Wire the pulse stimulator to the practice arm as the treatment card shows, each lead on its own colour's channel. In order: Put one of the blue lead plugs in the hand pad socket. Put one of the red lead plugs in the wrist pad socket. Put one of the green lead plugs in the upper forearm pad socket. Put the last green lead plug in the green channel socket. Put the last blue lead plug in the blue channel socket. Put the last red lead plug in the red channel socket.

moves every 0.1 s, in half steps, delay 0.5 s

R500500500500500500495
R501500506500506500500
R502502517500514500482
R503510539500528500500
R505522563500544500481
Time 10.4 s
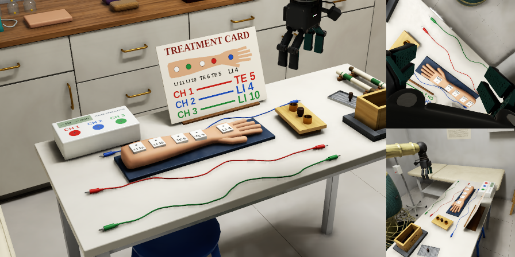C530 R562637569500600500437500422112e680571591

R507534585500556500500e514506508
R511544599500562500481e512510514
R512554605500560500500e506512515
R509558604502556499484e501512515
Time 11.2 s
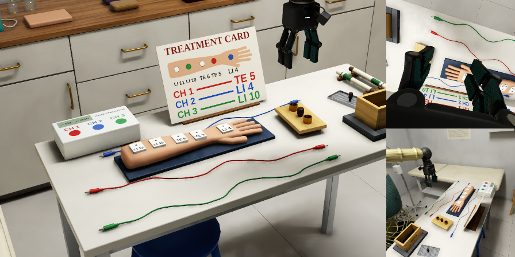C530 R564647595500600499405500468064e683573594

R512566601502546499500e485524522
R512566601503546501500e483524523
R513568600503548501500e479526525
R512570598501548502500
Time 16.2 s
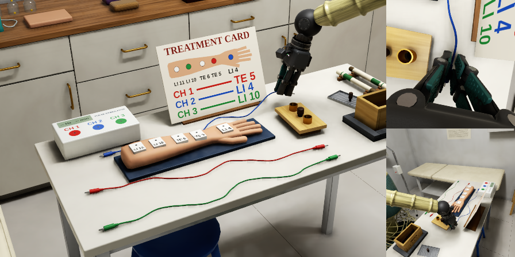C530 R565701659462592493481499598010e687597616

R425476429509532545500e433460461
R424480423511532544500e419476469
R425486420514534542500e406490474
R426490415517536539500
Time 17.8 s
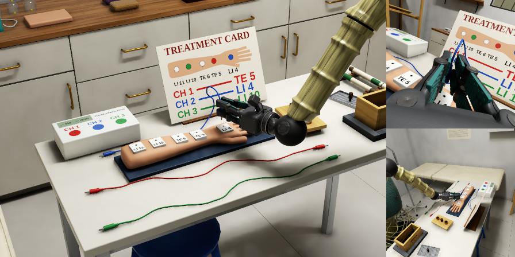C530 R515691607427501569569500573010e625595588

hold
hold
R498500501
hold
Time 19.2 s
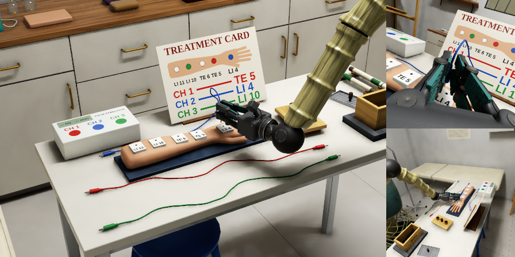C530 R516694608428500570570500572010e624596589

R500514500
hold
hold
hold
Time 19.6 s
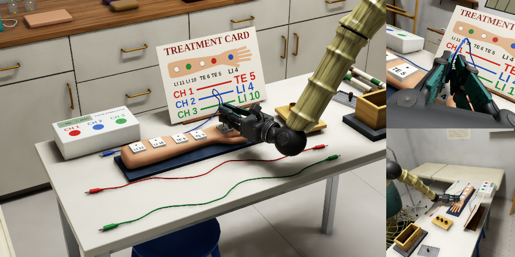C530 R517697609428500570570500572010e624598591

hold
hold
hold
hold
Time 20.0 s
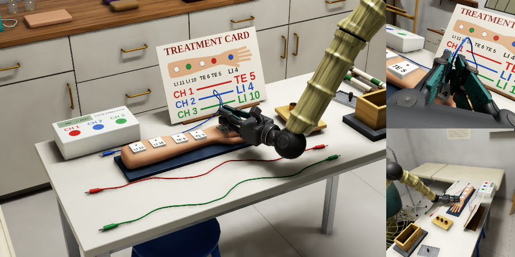C530 R517698609428499570570500572010e623599591

hold
hold
hold
hold
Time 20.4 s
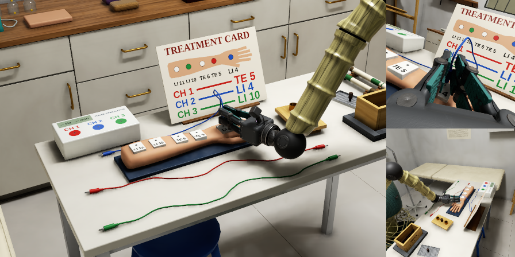C530 R517698609428499570570500572010e623599591

hold
hold
hold
hold
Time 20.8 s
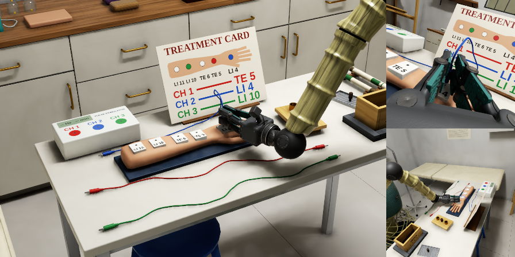C530 R517698609428499570570500572010e623599591

hold
hold
hold
hold
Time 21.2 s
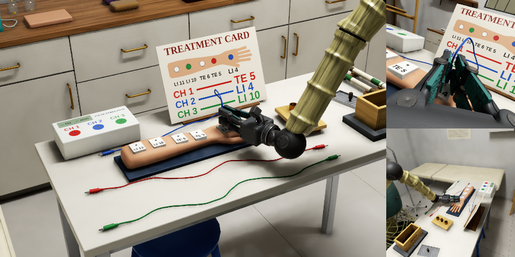C530 R517698609428499570570500572010e623599591

R500514500e492504498
R500522500e487510498
R500526500e488514502
R500528500e490516503
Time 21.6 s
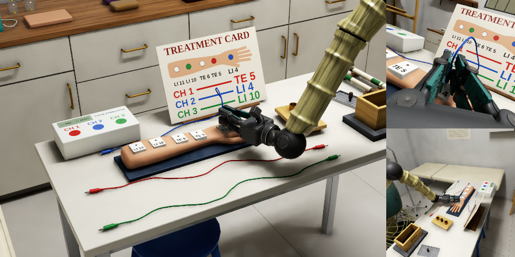C530 R517698609428499570570500572010e623599591

Re493512504
hold
R500518500
hold
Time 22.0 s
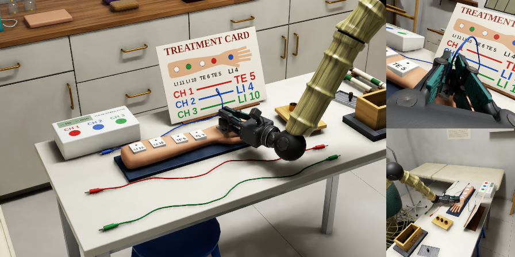C530 R517699609429498570570500571010e621601591

R500516500
R500508500
R500498500
R500496500
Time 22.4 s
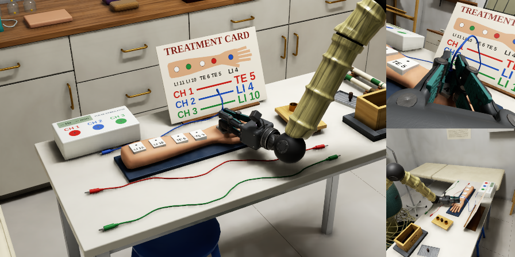C530 R517700609429498570570500571010e621602591

R500496500499500498516
hold
hold
hold
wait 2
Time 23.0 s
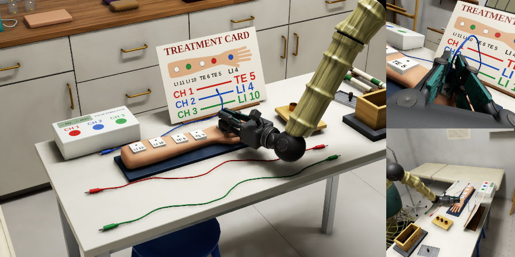C530 R517700609428500570570500572010e622601591

R508498493494500494500
R515498485485500485503e528466494
R529494473474500473500e553442489
R541494462463496461506e579424486
R553490455460486456500e602416487
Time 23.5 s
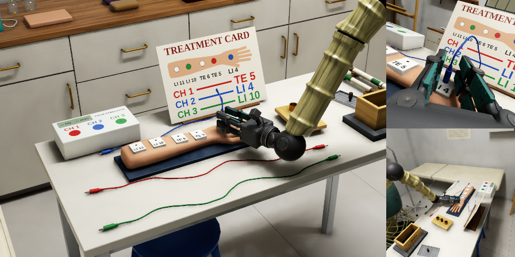C530 R517700609428500570570500572026e622600591

R561488453462474455503e617418489
R568488458470458457500e627430495
R573486467477446462503e628442496
R577488478481446465500e616452491
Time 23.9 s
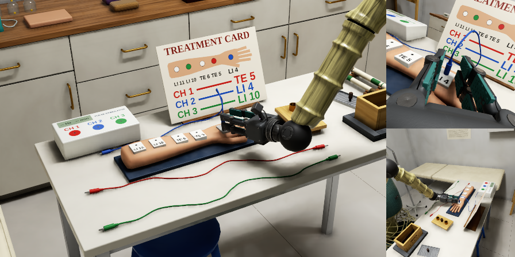C530 R523699604430526567569499572033e633589589

R579490486485450465500e585446463
R574490489489454467500e534428408
R567490493493460467500
R564492497496466468500
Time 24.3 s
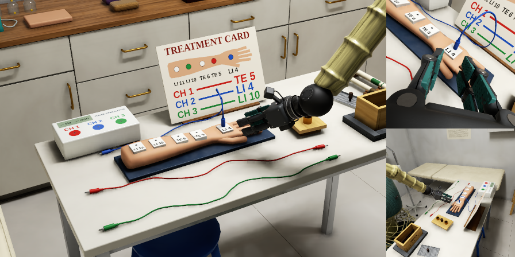C530 R537697595429560537545498589039e659574588

R568494499499468464500e456452378
R583506502502464453500e444468389
R594518506505462443500e420480386
R580530504508468439500e389500388
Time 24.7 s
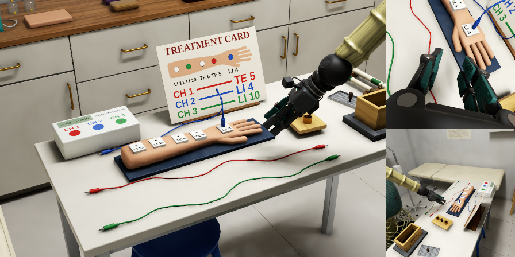C530 R554695592438578508512499599039e669561572

R561542503511476441500e371520397
R537542505510484456500e390528423
R518532504507490471500e420526450
R508518502506496485500e456516474
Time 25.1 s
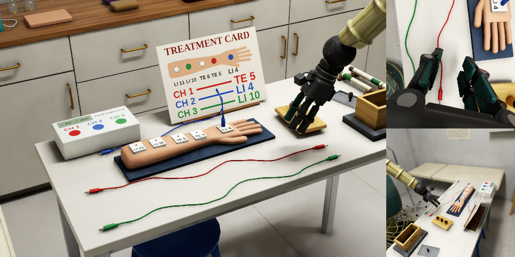C530 R571695592466594495485499599039e658553549

R503506501e483506489
hold
hold
R501512502500500500495
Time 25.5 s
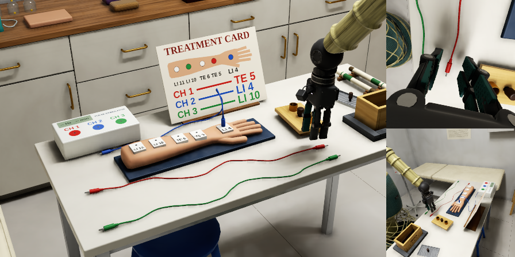C530 R580703592498600499472501596039e637557533

R501524502500500500485
R499538503
R499542503
R500536500
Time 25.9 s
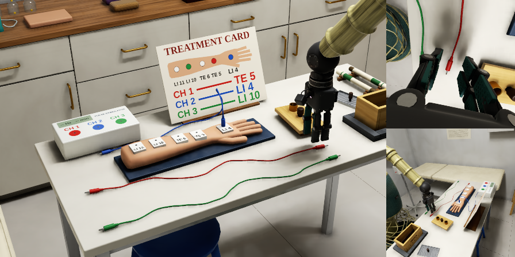C530 R581704592500600500471500596039e635558531

R500526500
R500518500
R500512500
R500506500
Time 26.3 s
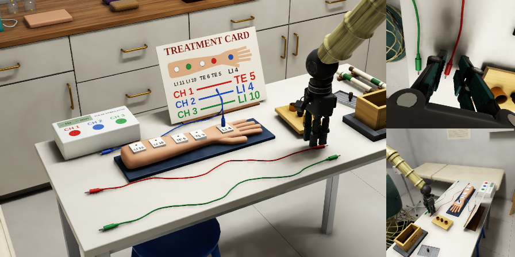C530 R581711593500600500471500596024e631561536

R500504500500502500490
R500504500500502500490
R500504500500500500490
R500504500500500500493
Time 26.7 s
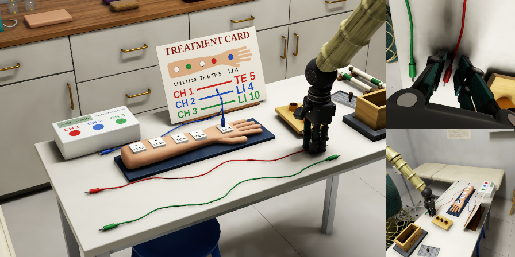C530 R581716593500600500471500596024e629563538

R500504500500500500494
R500504500500500500494
R500504500500500500495
R500504500500500500495
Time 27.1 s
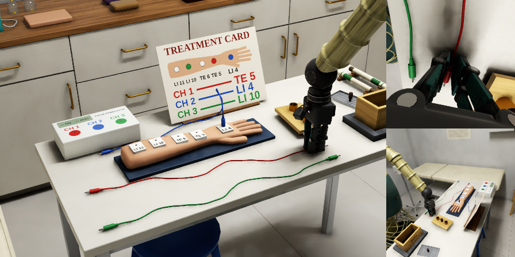C530 R581716593500600500472500596013e629563538

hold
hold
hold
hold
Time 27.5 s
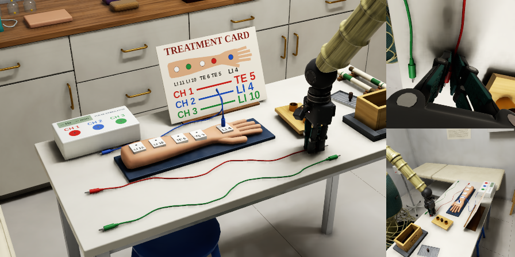C530 R581716593500600500472500596010e628563537

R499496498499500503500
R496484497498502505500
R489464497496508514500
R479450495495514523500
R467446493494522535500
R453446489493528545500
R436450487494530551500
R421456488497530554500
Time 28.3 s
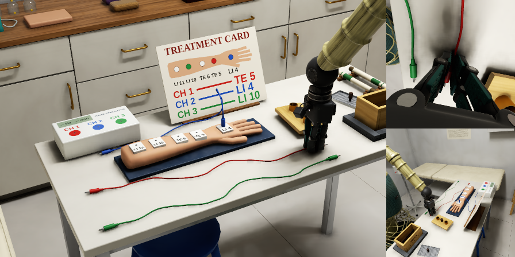C530 R579712593495600499475500597011e633560538

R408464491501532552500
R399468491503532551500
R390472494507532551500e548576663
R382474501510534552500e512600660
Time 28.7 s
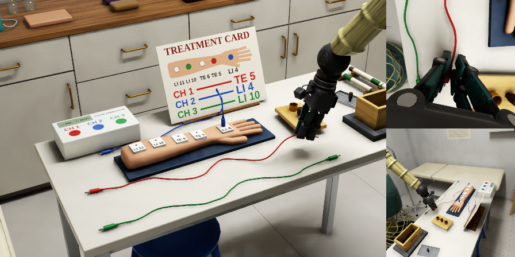C530 R569701590464593498494499600011e654554549

R376478506513534552500e467608636
R373480510516534550500e426604598
R375484513519534547500e392592557
R380490518521534543500e371582518
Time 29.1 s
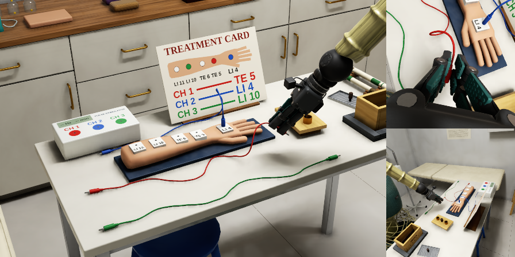C530 R548693589434574513518499598010e667563576

R388496520525536541500e357576489
R401504520526536538500e354574470
R424512516525534534500e368570463
R448520513524530528500e385568460
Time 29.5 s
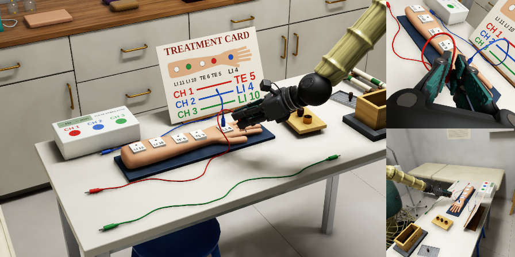C530 R521689591420545539543499590010e653583595

R470520507519522519500
R485516501511514512500
R495508498506508506500
hold
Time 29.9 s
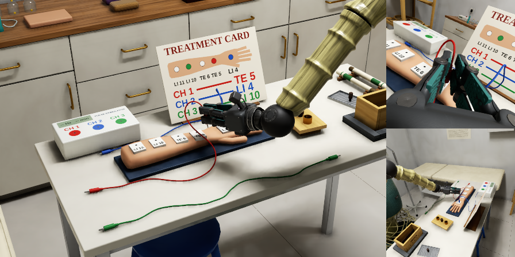C530 R500689596425514565566500575010e624598590

hold
hold
R506506503
R512512505
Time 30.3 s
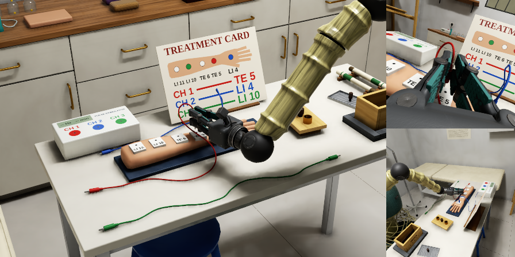C530 R496692598433500575575500567010e612606586

R509514504
R503512501
R500514500
R500514500
R500512500
